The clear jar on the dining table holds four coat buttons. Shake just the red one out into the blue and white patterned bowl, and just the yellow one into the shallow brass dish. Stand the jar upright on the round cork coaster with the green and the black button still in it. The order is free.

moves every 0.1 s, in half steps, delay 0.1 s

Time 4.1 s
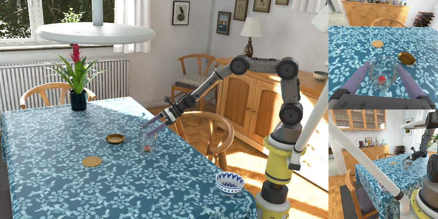C521 R488655575419554478473500596080e586571567

R497504499
hold
hold
R500500500
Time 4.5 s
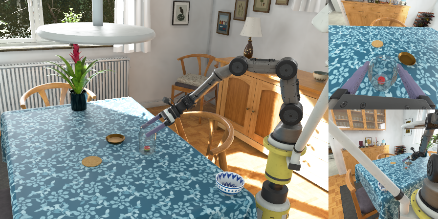C521 R487656574419554478473499596080e586571567

R500500500500500500460
R500500500500500500460
R500500500500500500460
R500502500500500500490
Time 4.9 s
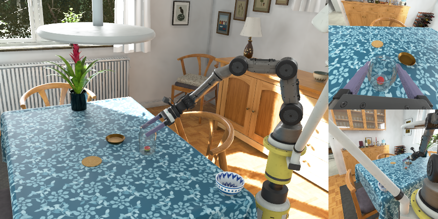C521 R487655575418553478473499596071e586571567

R502508499499500498490
R502508499499500498490
R502508499499500498490
hold
